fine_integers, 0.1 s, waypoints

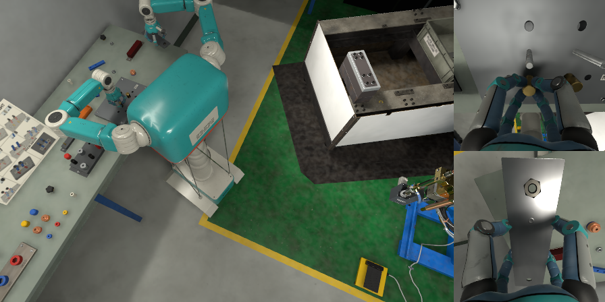R 497 -300 140, -1 0 -100, 72 70 -1, 53, tips 0 -35 123, 34 0 122, 0 32 122, -31 0 122. L 411 113 60, 0 -1 -100, 86 -51 0, 15, tips 0 13 122, 14 0 122, 0 -15 122, -14 0 122. Base. Camera -574 390 1298, 25 -31 -92, -79 -62 -1
49721,-29963,14036,-12163,-28851,55,5335,0,-3460,12251,3356,0,12211,0,3215,12239,-3098,0,12230,41119,11327,5961,27303,15451,-129,1469,0,1336,12223,1365,0,12223,0,-1473,12205,-1423,0,12196,0,0,0

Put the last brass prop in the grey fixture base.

49741,-29869,14110,-12064,-28948,29,3863,0,-2935,12146,2761,-200,12110,200,2918,12212,-2954,-300,12208,41125,11327,5802,27271,15441,-61,67,0,270,11655,-371,0,11257,0,121,11328,166,0,11316,30,1,0
